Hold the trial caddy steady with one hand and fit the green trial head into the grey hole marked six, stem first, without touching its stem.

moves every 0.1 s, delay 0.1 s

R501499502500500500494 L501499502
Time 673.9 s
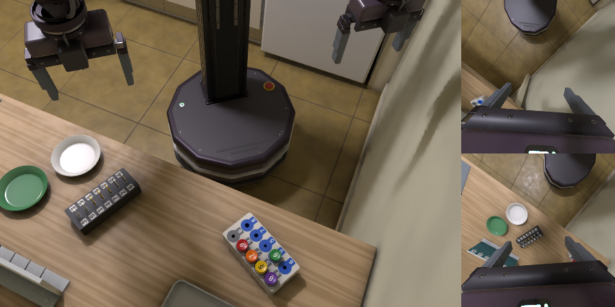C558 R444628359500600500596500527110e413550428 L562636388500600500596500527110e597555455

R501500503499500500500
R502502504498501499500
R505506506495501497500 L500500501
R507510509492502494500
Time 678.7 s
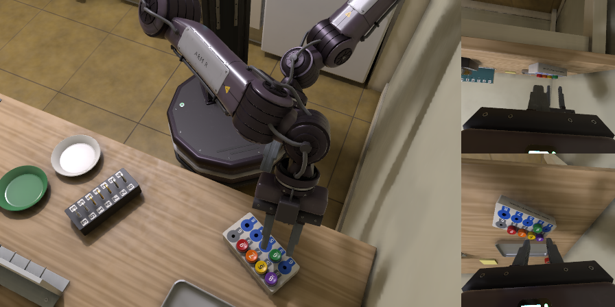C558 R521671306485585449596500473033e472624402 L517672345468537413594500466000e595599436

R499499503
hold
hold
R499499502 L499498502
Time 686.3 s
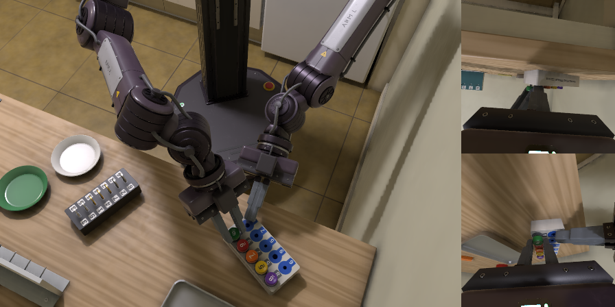C558 R503679315534585459577500564021e439637406 L509680323468536412594500466000e578612429

R500503502500500500510
R501500502500500500509
hold
hold
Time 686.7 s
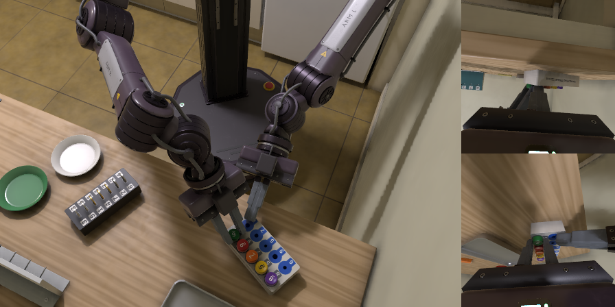C558 R503681315534585459577500564021e438638406 L509680323468536412594500466000e578612429

hold
hold
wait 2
R500495501 L501501502501500499530
R500490501 L501498503
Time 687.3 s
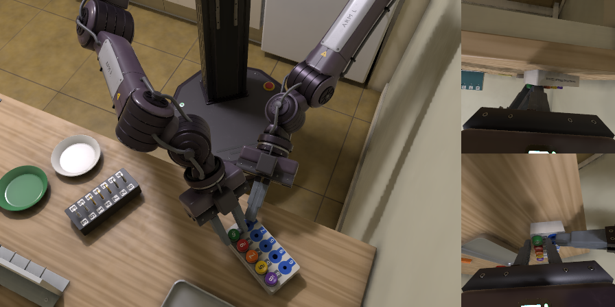C558 R503680316534585459577500564030e438638406 L509680323468536412594500466000e578612429

R500483501498500499500 L503490507e504491499
R499476503497500498500 L505482512e511484501
R498471505495500497500 L507477519e518481504
R498469505493500495500 L509477524
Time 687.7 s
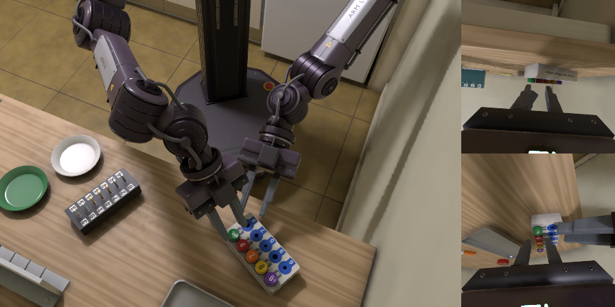C558 R502672316536582456577500564030e437637406 L511676327468537413594500466030e581607430

R497471505494500495500 L509478523
R498474504494500496500 L508481520
R499481502495500497500 L506486515
R499488502 L504491509
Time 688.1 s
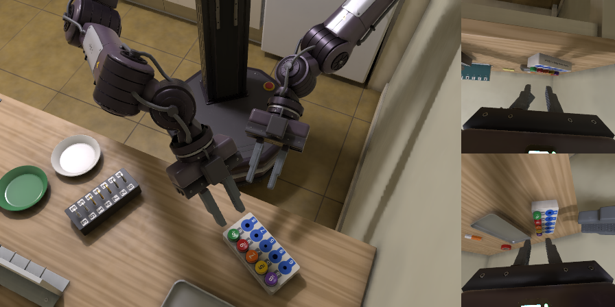C558 R501660317541575449577501564030e432638408 L514667336468537413594500466030e591600433

L502496505
R500498501
hold
hold
hold
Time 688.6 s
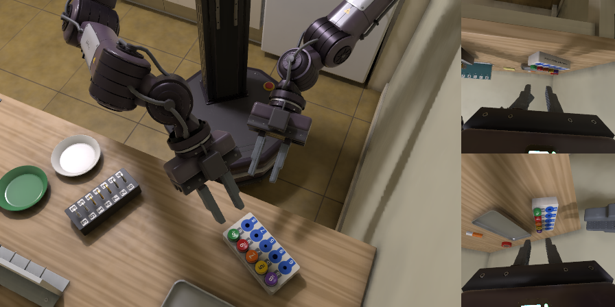C558 R501658317542575448577501564030e431638408 L514665338468537413594500466030e593598434

hold
L502499501
hold
hold
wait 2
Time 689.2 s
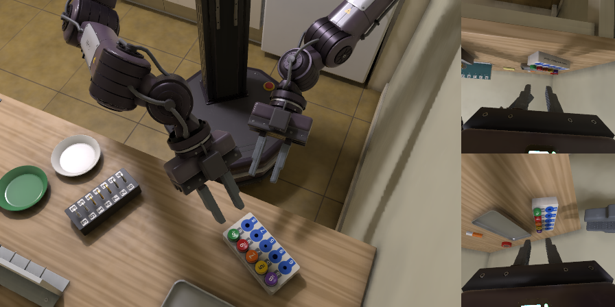C558 R501658317542575448577501564030e431638408 L515665338468537413594500466030e593598434

hold
hold
hold
hold
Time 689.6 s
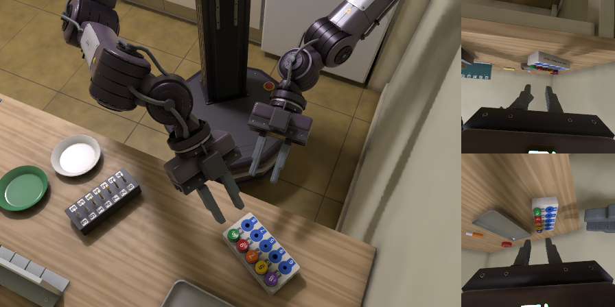C558 R501659317542575448577501564030e431638408 L515665338468537413594500466030e593598434

hold
